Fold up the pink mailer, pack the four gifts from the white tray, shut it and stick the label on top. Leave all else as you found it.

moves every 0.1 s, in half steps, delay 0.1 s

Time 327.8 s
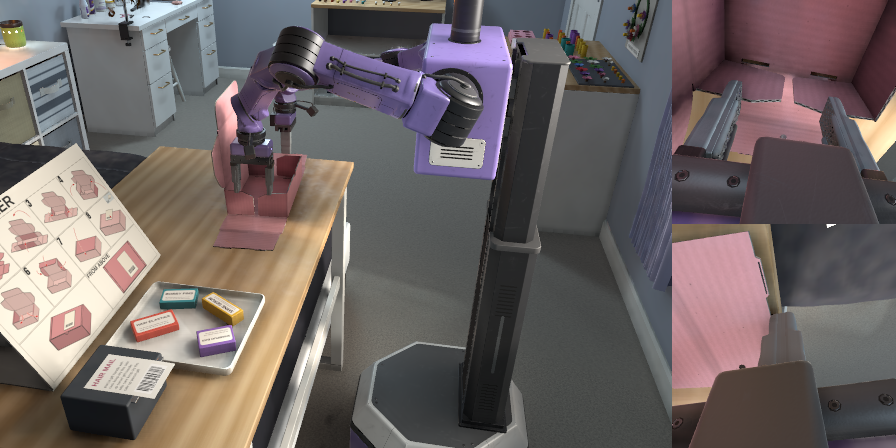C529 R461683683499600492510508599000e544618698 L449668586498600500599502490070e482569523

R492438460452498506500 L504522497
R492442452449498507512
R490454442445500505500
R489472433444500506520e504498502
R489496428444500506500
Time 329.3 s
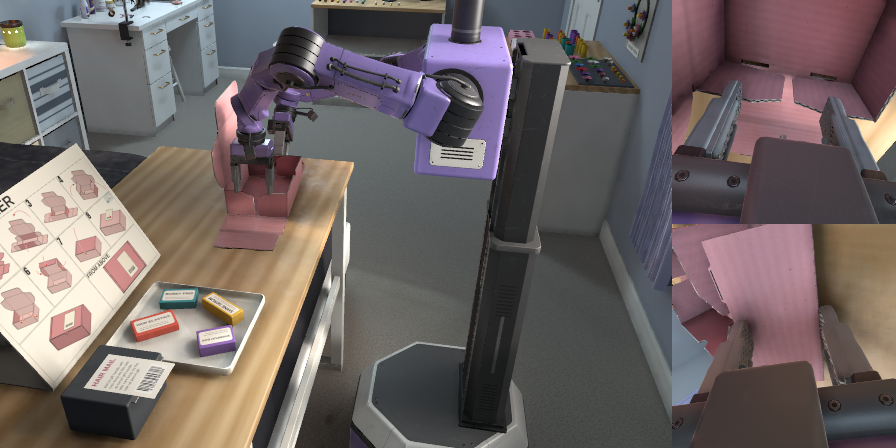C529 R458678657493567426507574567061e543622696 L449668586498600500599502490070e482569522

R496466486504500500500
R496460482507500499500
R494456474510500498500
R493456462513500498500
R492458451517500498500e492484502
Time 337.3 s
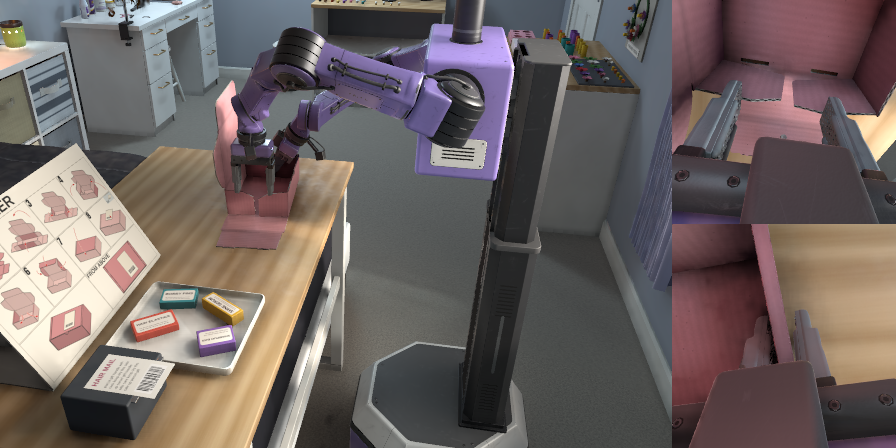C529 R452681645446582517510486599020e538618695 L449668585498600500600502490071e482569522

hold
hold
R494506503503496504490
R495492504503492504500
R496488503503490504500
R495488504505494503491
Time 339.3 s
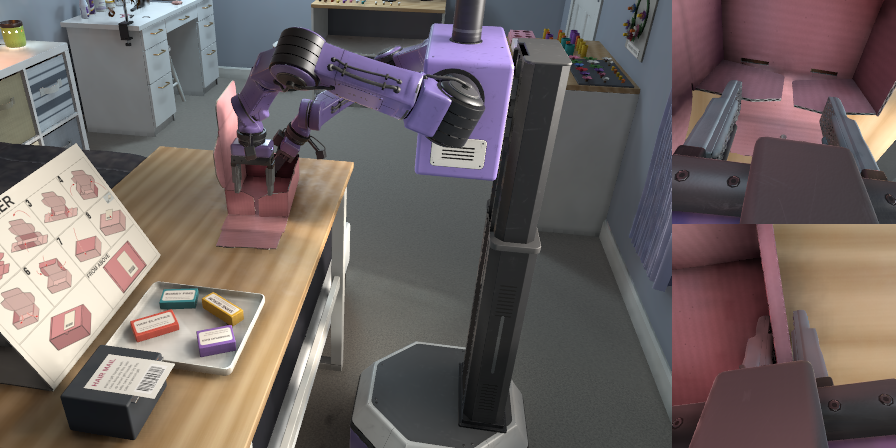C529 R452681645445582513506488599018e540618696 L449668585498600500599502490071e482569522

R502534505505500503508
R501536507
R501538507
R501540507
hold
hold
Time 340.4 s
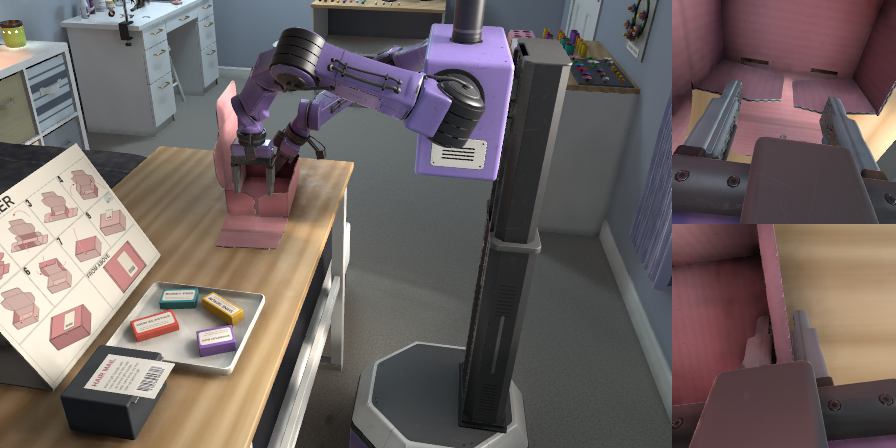C529 R453682645446583513505489599018e539618696 L449668585498600501600502490071e482569522

R499538506508500506500
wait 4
R498530508 L505496491
R498524508 L509472480
L510462456e510464448
R498522508 L505458435500496500489
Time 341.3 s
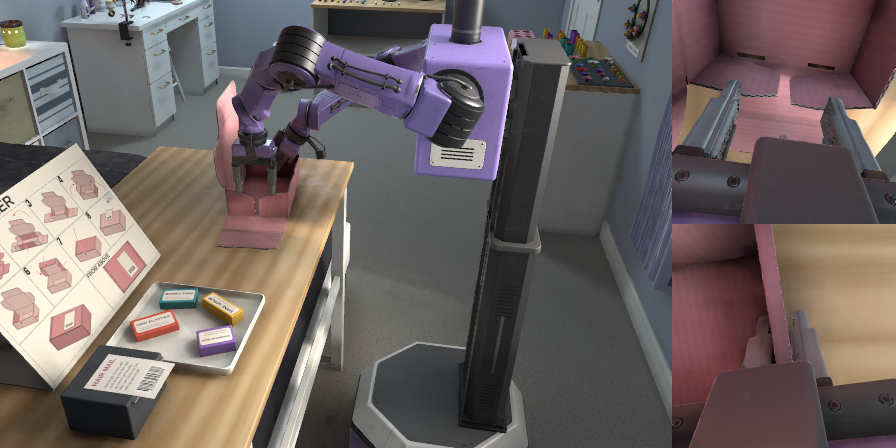C529 R453682645446583512506489599017e540618696 L450667584499600500599501490072e482568521

L505470419500470500500
L503484409499440497475
L501490405499416497500
L502494403499404497482e529454450
L502494403498400499500e531456451
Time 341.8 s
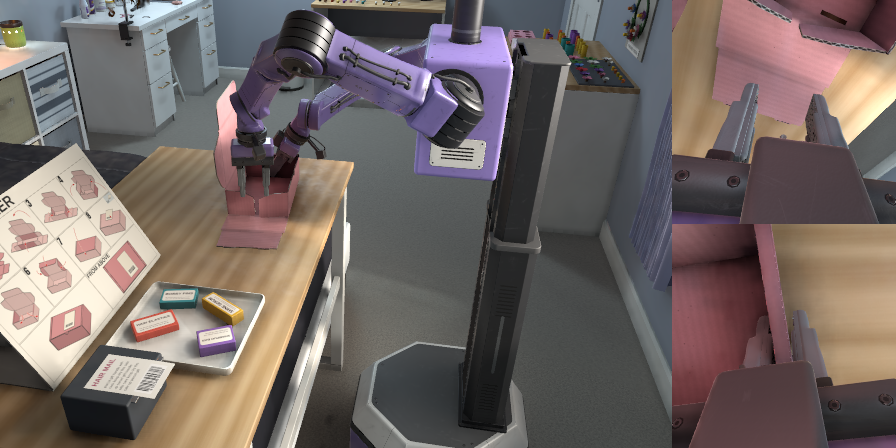C529 R453682645446583512506489599017e540618696 L452661568499600500598501518031e486559510

L502500403498398499483
L496514410500398500500
L492534418501398498493
L485558435501398498500
L483576452499396497500
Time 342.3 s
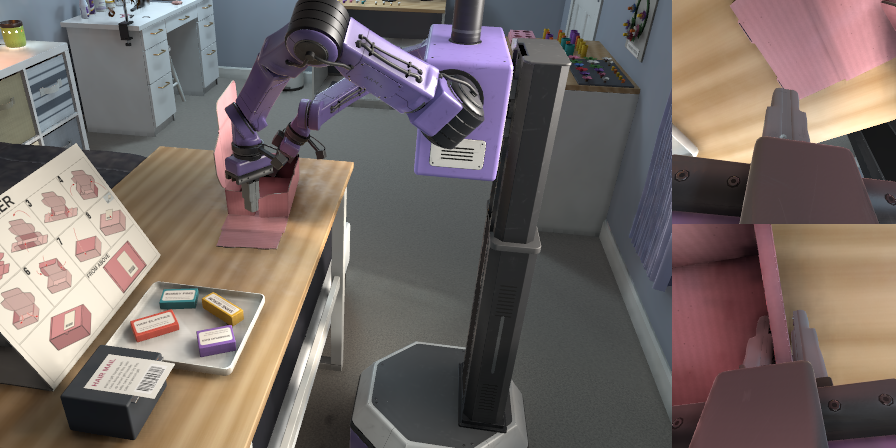C529 R453682645446583512506489599017e540618696 L452663550499600500566500575000e491552502

L479588464498398499500e476530541
L479588471498402499500
L482566479500428500500
L488540489500456500500
L493518496
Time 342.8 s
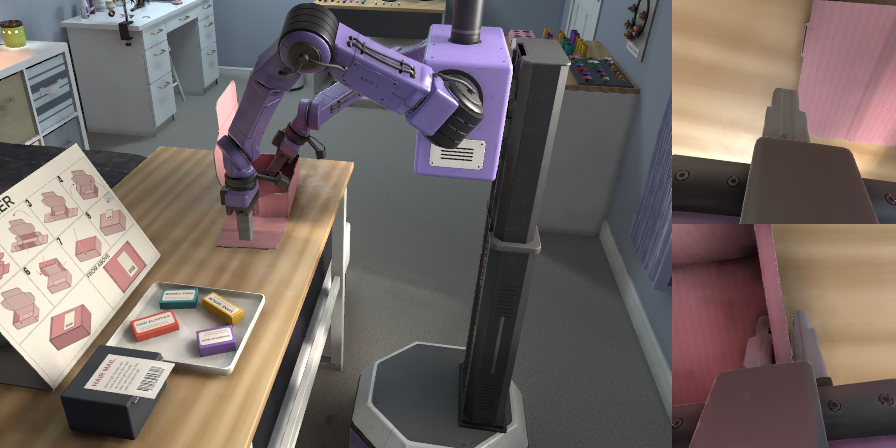C529 R453682645446583512506489599017e540618696 L449677543501600500511500599000e487557508

hold
hold
hold
L500526504
L502546505500502500500
L501554507
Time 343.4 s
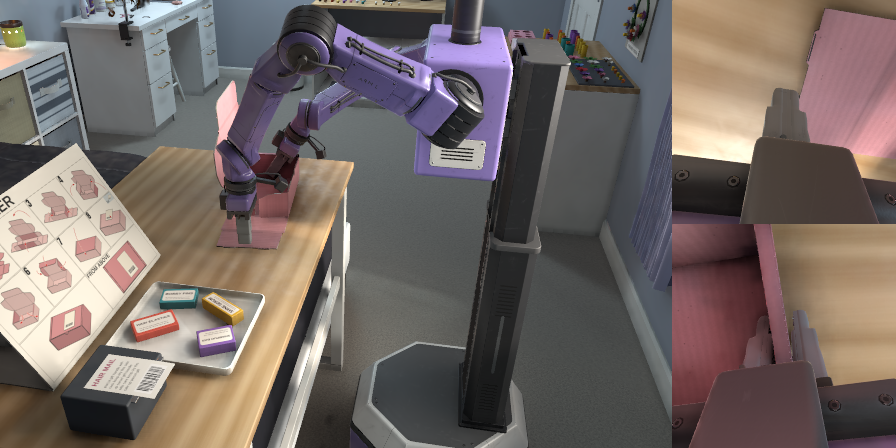C529 R453682645446583512506489599017e540618696 L448679543500600500506500600000e487558509

L500544509
L499528515
L499514522
L499500522506500501500
L499492520514500499500
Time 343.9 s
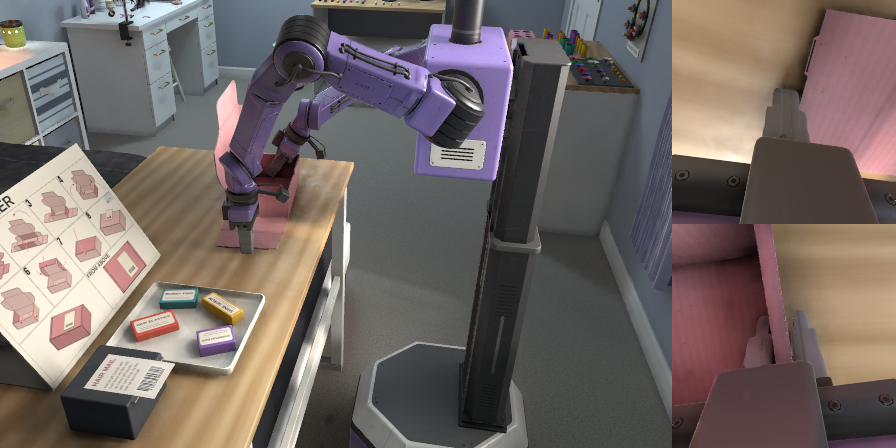C529 R453682645446583512506489599017e540618696 L449686544500600500506500600000e484562513

L497478514523500499500
R496522507 L498464517533500497500
L498448524539500498500
L500440534545500497500
L501438544548500496500
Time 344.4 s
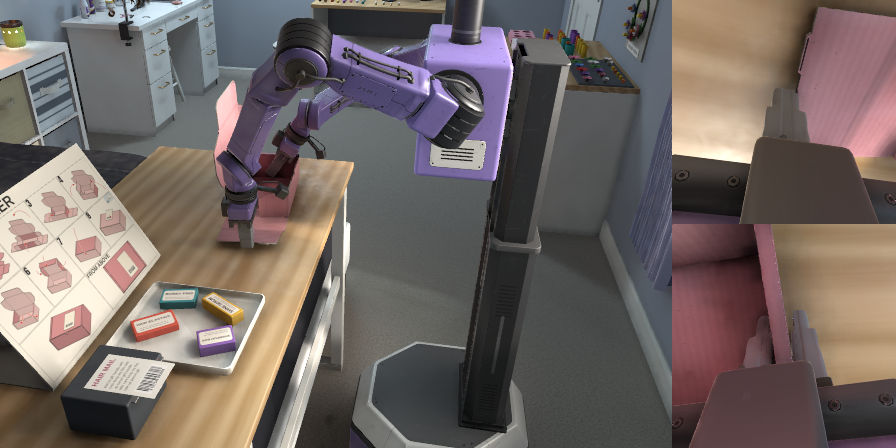C529 R453682645446584512506489599017e540618696 L449682546501599513506487599000e486562503

L502442551552500496512
L502454560555502495500
L503472567556502496517
L501494571556500496500
L500516572555500495517
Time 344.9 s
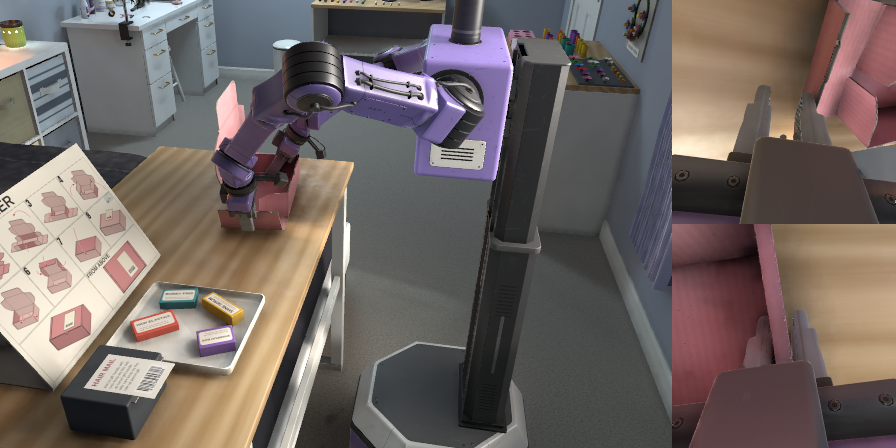C529 R453682645446584512506489599017e540618696 L450672555503590544506456590028e490568483

L500540568555500495500
L499556561552500496515
L500550559538498497500
L500532559523498499500
L499512552
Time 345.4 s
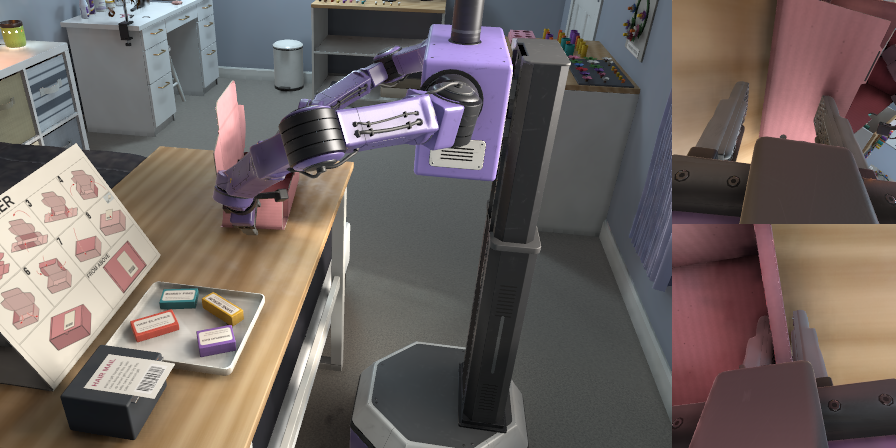C529 R453682645446584512506489599017e540618696 L451678567505570571505429570059e490590475

L500502543504500500503
L499496531e495504509
L499490522500500500500e499500502
L499478515e498488499
L500468516497500501500e496474507
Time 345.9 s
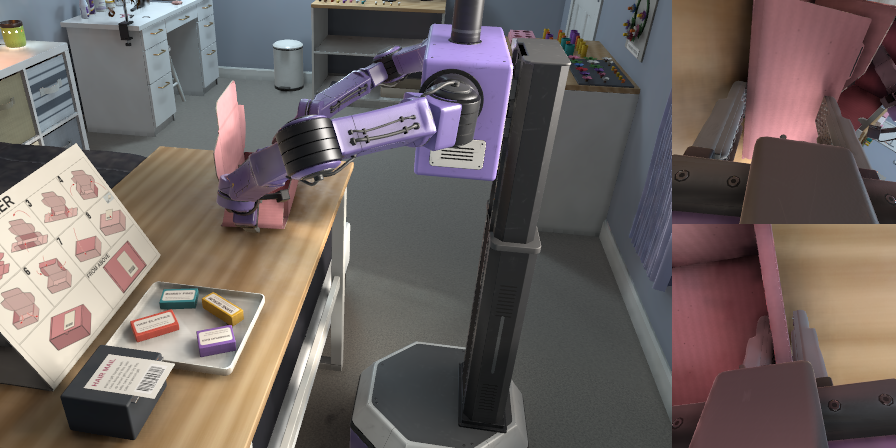C529 R453682645446584512506489599017e540618696 L451678573505567574504426567063e488593478

L500460521493500501500e491458516
L500458530488500501500
L501454544487500500500
L502458556484500500500
L503472563482502499500
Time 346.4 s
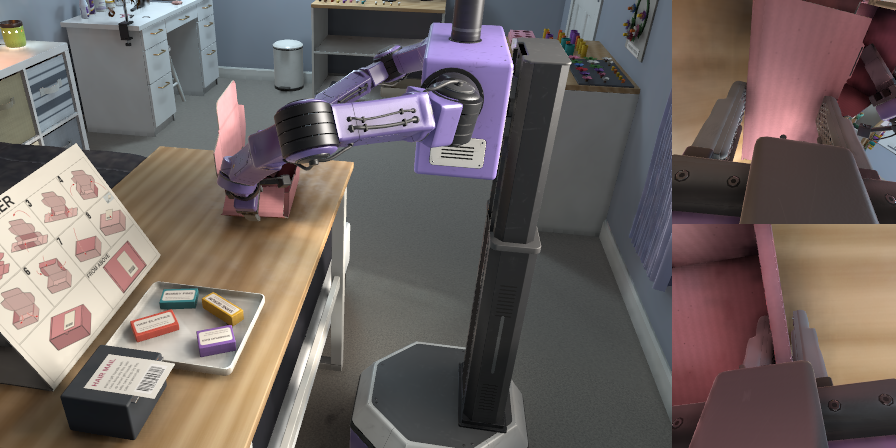C529 R453682645446583512506489599017e540617696 L451671577504570571504429570063e487585481

L503490563479502500495
L502504556472500501500
L500512546464500503490
L499524531455500503500
L497534519450500505493
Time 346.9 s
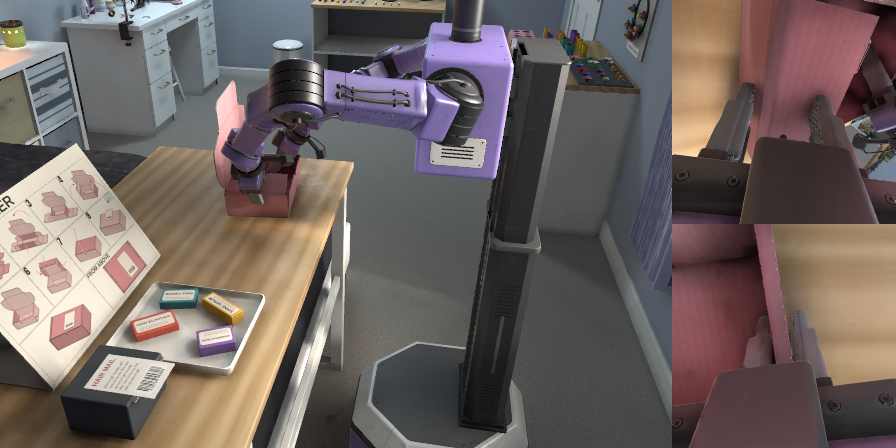C529 R453682645446584512506489599017e540617696 L452668587504580560505440580050e482573497

L495538509453498507500
L492536502459498510500
L491532500467496512500
L491530500471496512495
L489528499471496516500
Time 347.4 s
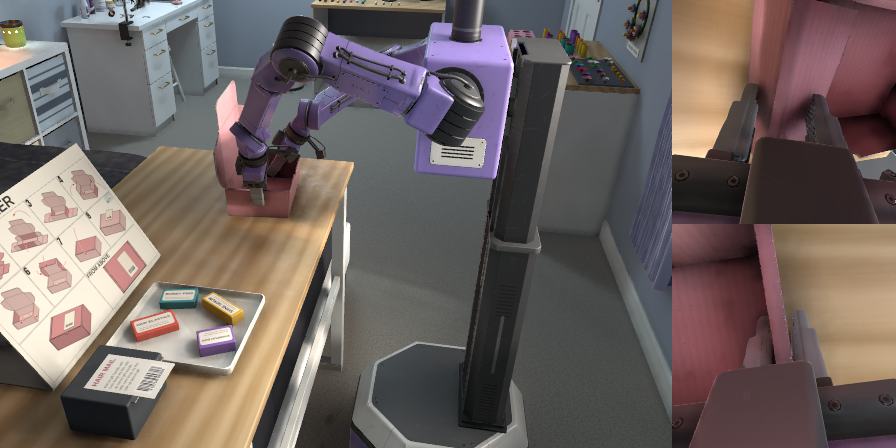C529 R453682645446584512506489599017e540617696 L452674590500593536506464593044e484563520

L489528499473494520500
L488530498473494524500
L488528496475494525500
L490520497480496521500e534494568
L492512498e511504522
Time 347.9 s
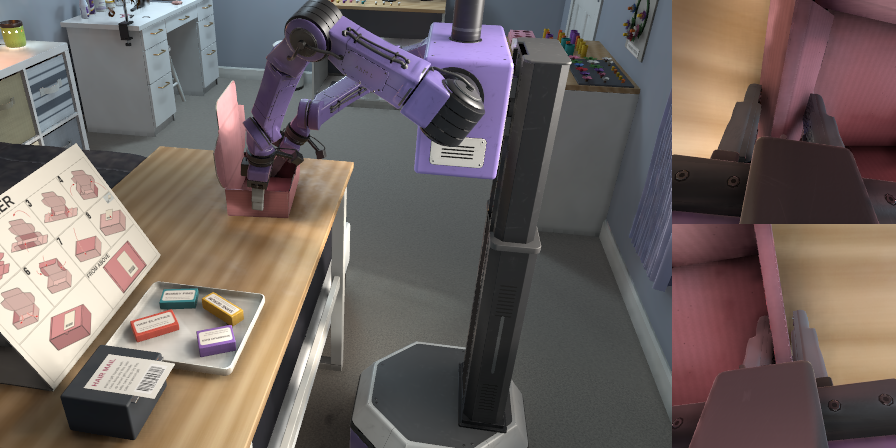C529 R453682645447584512506489599017e540617696 L451678589487597519506482598039e490559539

Le488512480
Le474518459
Le468522449
L496504500497500501497e473522454
L493506496491500509500e490510488
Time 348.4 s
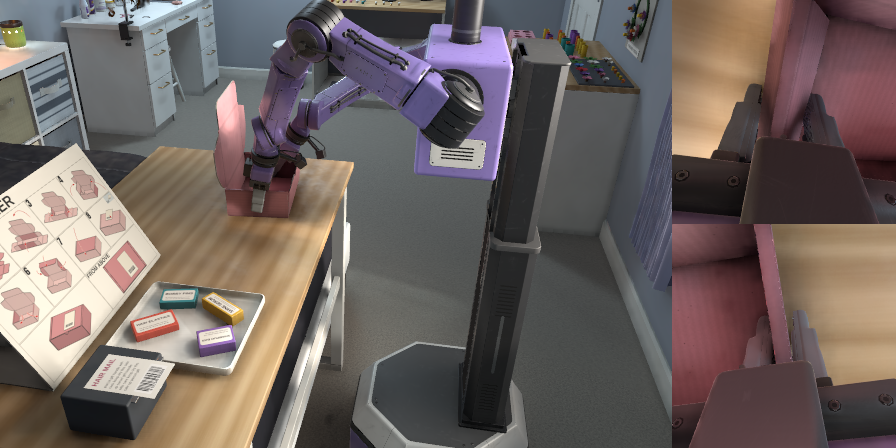C529 R453682645446584512506489599017e540618696 L450679589482597514506487599039e489561538

L489506494484500517500e512498529
L489508492478500524500e530488562
L489506492476498528495e538488573
L487504491476500528500e537492567
L487500491479500527497e533494556
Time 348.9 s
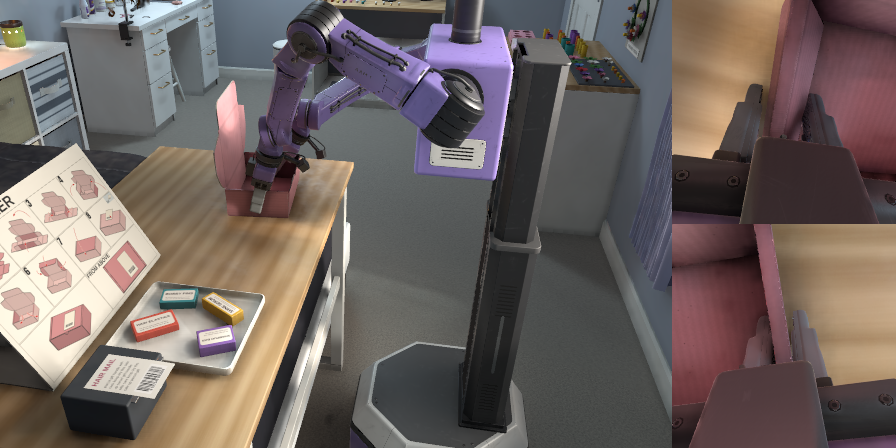C529 R453682645447584512506489599017e540618696 L449680588472596505507497600034e490561542

L487498491480502528500e526500545
L486500488481502526500e517504532
L487502491485500519500e493514501
Le470524468
Le449538439
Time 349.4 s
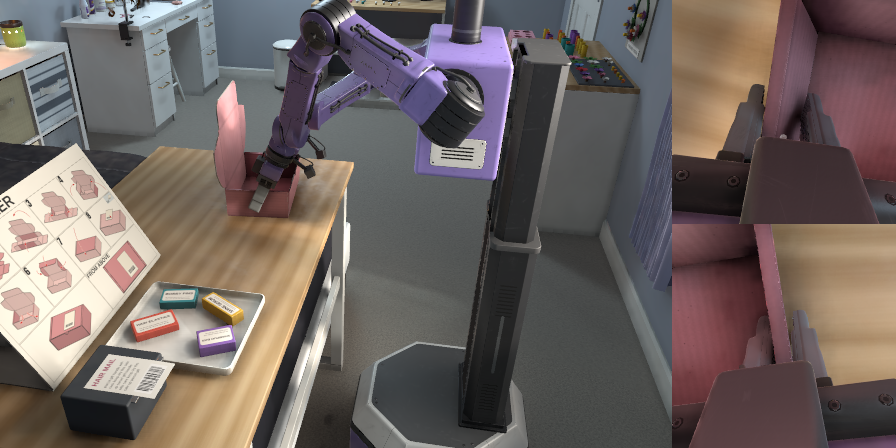C529 R453682645447584512506489599017e539618696 L449679588456590495507510599035e495560550

Le443546424
L489504492496500507504e451546431
L485504490496502520500e474532468
L482502488496504529490e495516502
L482504488494502528490
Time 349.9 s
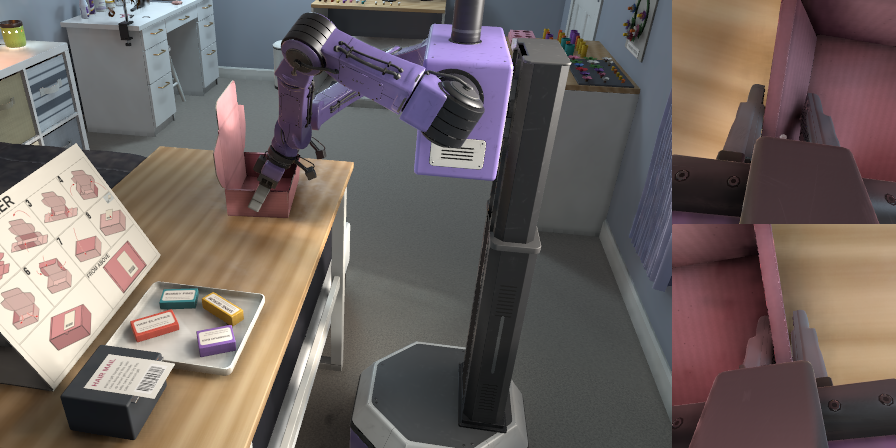C529 R453682645447584512506489599017e540618696 L448679587453588494507510599034e486567538

L483506489492500519490
L487508491493498510490
L490510493494498503490
L490512493494498503490
L492522494495498502495
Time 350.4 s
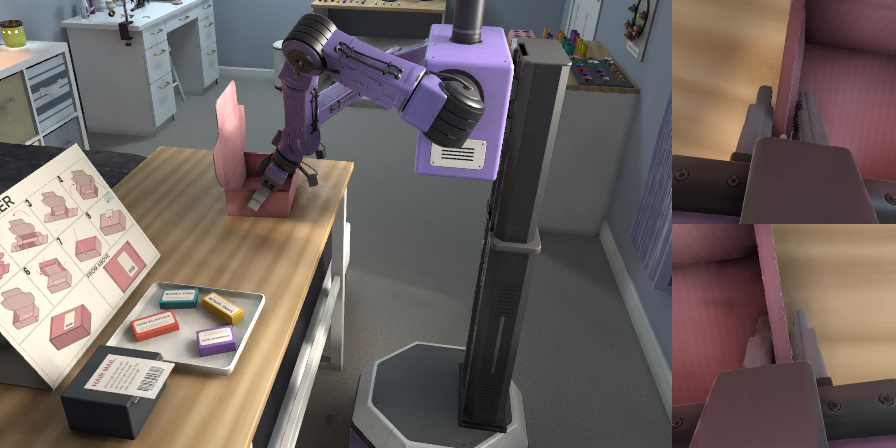C529 R453682645446584512506489599017e539618696 L447678586443582495507512599021e487567539

L496546495
L499562497
L502558496
L501550498
hold
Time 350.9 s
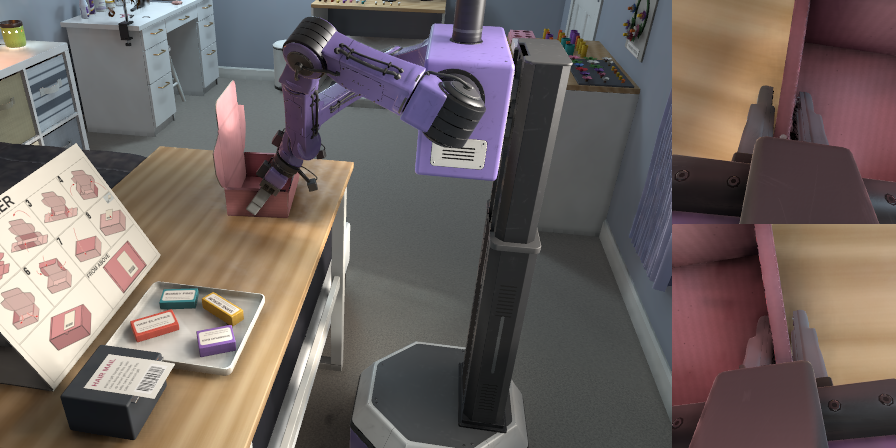C529 R453682645446584512506489599017e539618696 L447681586442581494507512599020e487569541

L499544497
hold
hold
R494506503498500499500 L494506503498500499500
hold
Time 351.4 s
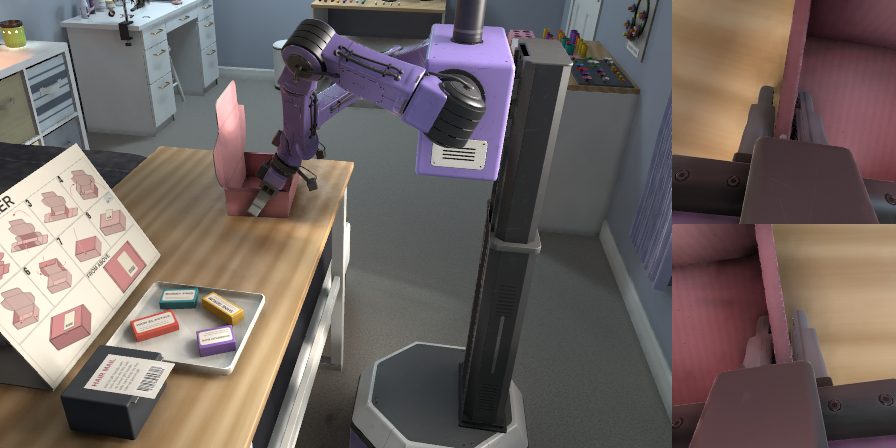C529 R453682645446584512506489599017e539618696 L447682586445583494507511599019e486569540

hold
R493506505504498500504
L492506502
L495506502498502504490
R495506502 L494504499496502507500
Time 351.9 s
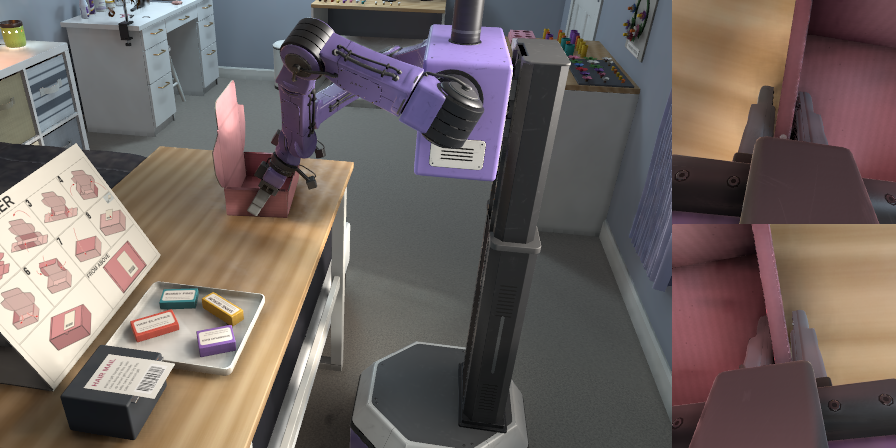C529 R453682645448584511507491599017e540617696 L447682586447584494507511599019e486569539

R496506500504498502500 L494502499492502514500
L494500499490502515491
L494502499491502513492
L494504499492502511491
hold
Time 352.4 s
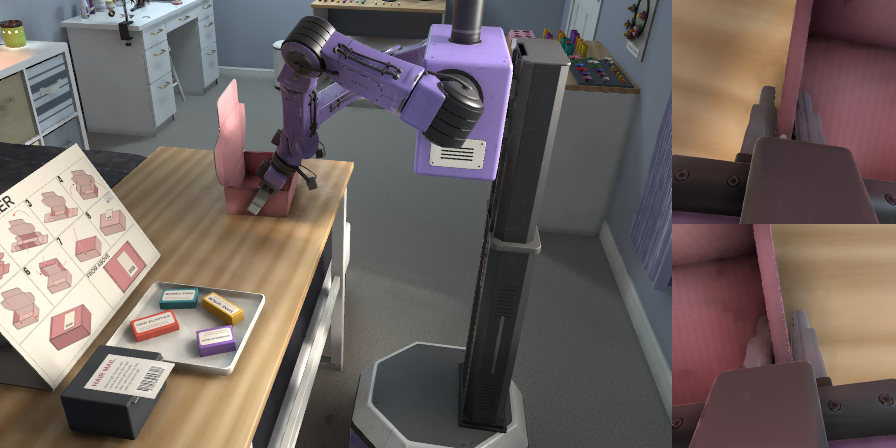C529 R452682645446584511507491599017e540617696 L447681586444583494507511599017e487568540

L496508500
L496512500494500508507
R496510503 L496518498
L499526497
L502532496494500506500
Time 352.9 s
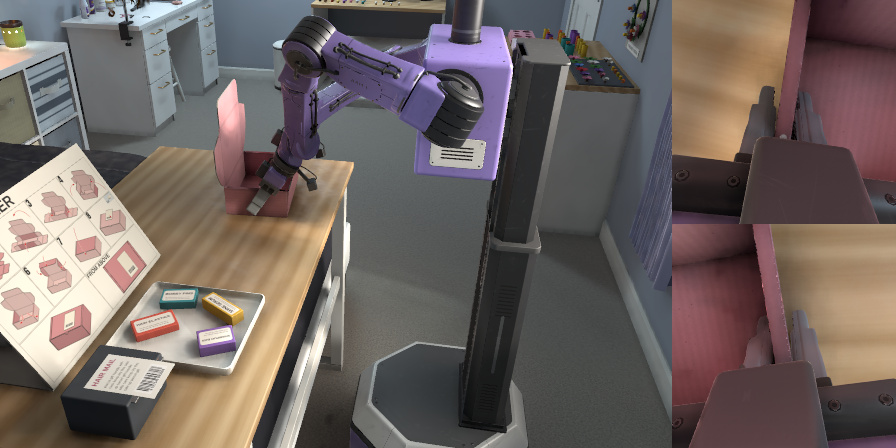C529 R452682645447584511506491599017e540617696 L447681586443582494507512599018e487568541

L502538496
L505540496
hold
L505538496
hold
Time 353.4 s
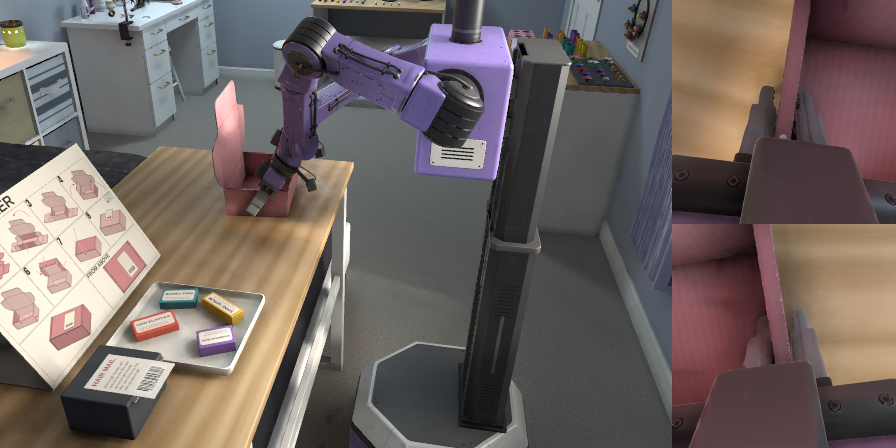C529 R452682645448585511506491599017e539617696 L446682586443582494508512599018e487569541

hold
L505522496e502516517
R495506497 L502510492
R486506475 L495506470
R477506449 L485506444
R470506425 L475506421
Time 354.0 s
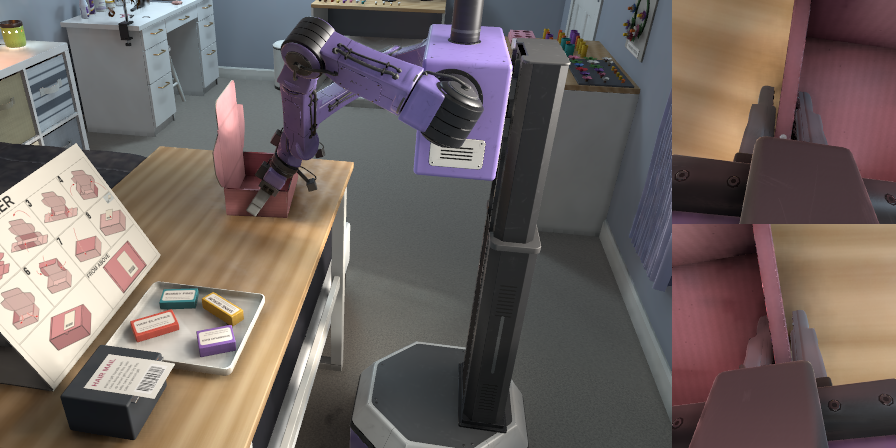C529 R452682644447584510506491599017e539617696 L447681585443582493507513599019e487568541

R467506410e438532442 L464508406e486490454
R462508405e439532436 L462510402
R464508406e439532431 L463510403
R465506409e442526430 L465510404
R467506414e446522432 L467510410
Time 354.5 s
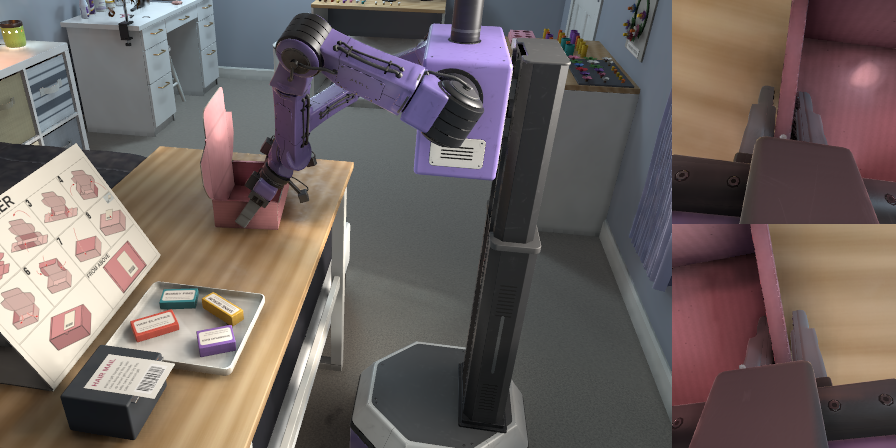C529 R446682628447584511506491599017e529622687 L442681569442582493507513599018e485565531

R476506435 L471510432
R482504461504500500515 L480508457496500503513
R483492486507500499500 L481498481497500496500
R478472499509500496519 L480480496499498488505
R481440501501502485500 L482446499506498476500
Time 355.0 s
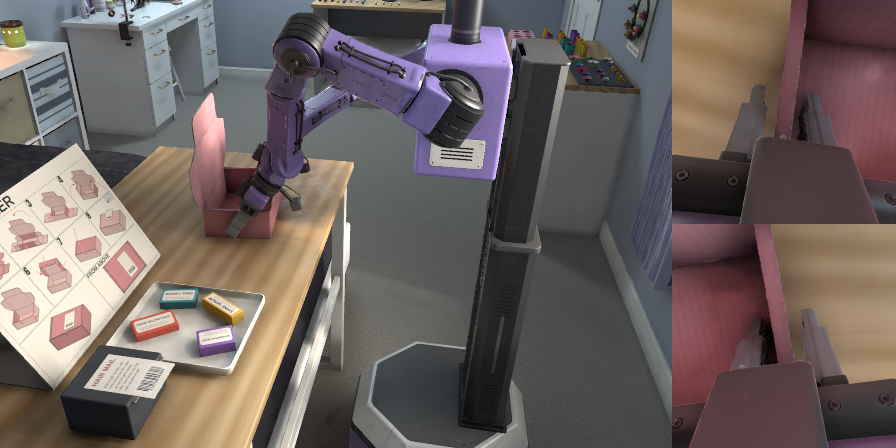C529 R442682619448585512506490599036e522624678 L438681559443582493507514599036e484563524

R491408500493502476500e476460498 L494410499513496468500e529430438
R504396500488502476500e483458507 L506384476515498472500
R512400499491498484500e490462510 L513380446510500481500
R510410507496488491500e499464520 L514410403504512484500
R507418517501476494497e508466527 L514448364497522480503
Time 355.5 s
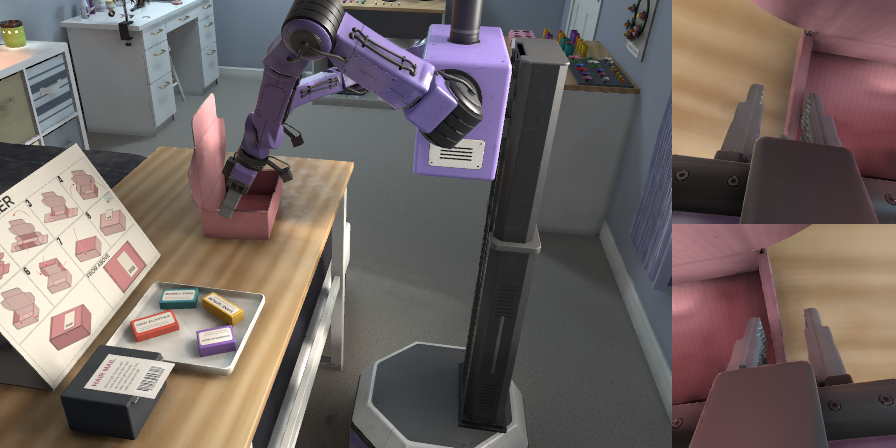C529 R441666619458590509505493600036e518618678 L437664555457590497507507600036e490552513

R505426530503454495500e523470542 L514480338494534474500
R504436543504434493500e532474547 L517498325493542471500
R505446555503418490500e541478551 L519506322492546468500
R505454566504410488500e542484548 L520508323491548466505
R505460571504408488500 L520510323491550466500
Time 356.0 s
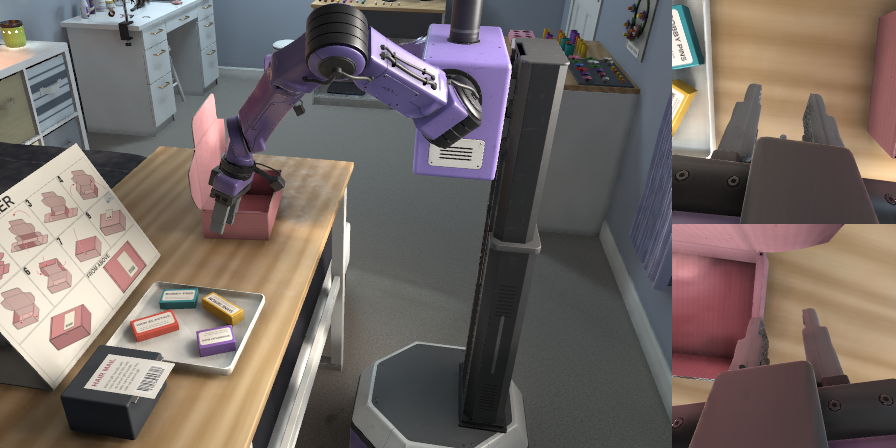C529 R442653626462592496470491595033e522612685 L439659524471596502530508595044e500552482

R503464574503406490500 L519516324492550464500e563576386
R501466575503406490500 L518534331492550464500e546576414
R501466575503406490497 L518552344491546466500e524574443
R502466576505406491500 L514550385493534476500e510550469
R502466576505406491500 L510536430e503528486
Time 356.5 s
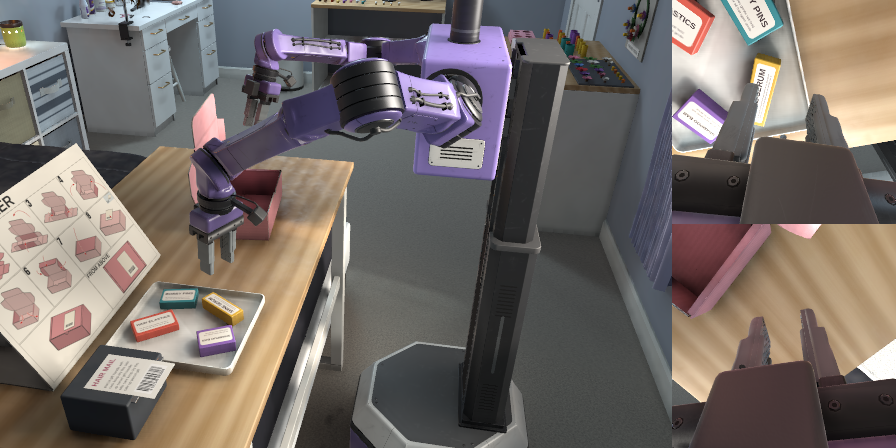C529 R443645640476595479421494561030e528609691 L443664493494600502559502580044e510565460

R503466574505406491500 L505516469497510494500e500512496
R504466573503410490500
R503476554502432492500
hold
R501494512501482498500
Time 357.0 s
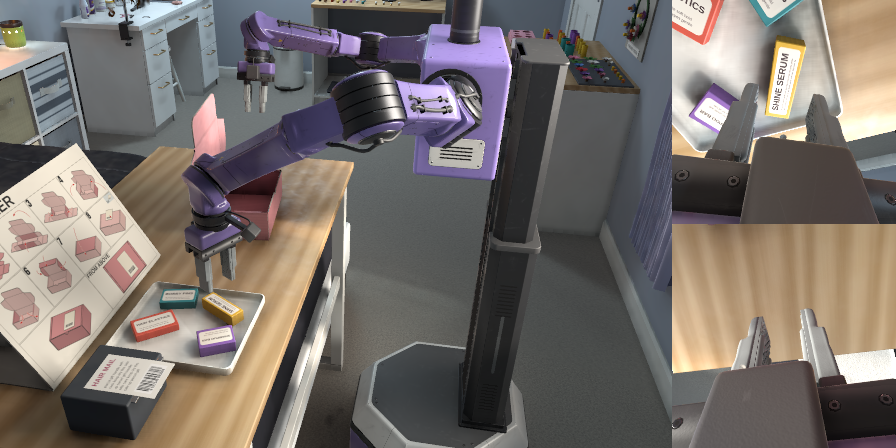C529 R443640653495596473400498510030e525605690 L444667487498600501565501576044e511569458

hold
L500500500
hold
hold
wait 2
R503500499 L503498499
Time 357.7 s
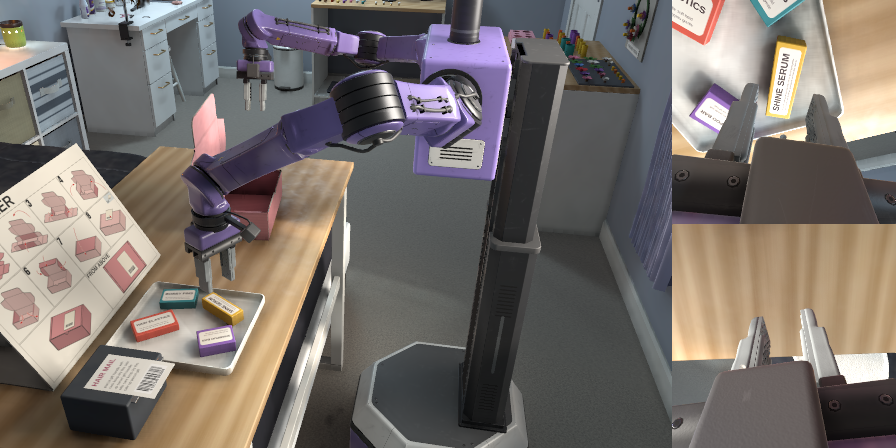C529 R443639653497596473400498505030e524604689 L443668487498600501565501576044e511569459

hold
hold
hold
hold
L503542499499500497500
L504582497
